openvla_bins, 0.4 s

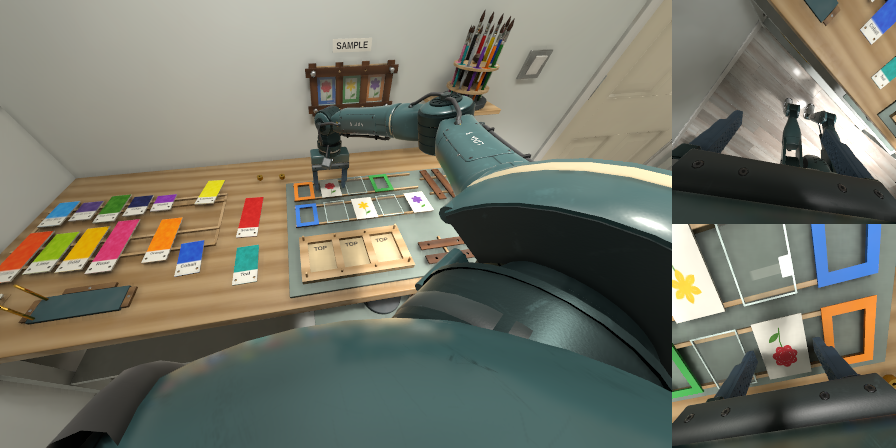R -20 -130 741, -1 67 74, -99 12 -12, 78. L -387 159 163, 0 67 74, 76 -48 43, 110. Base. Head -40 48. Camera 1357, 0 -67 -74

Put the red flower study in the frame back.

128 129 131 128 128 128 181 128 128 128 128 128 128 255 128 128 128 128 128
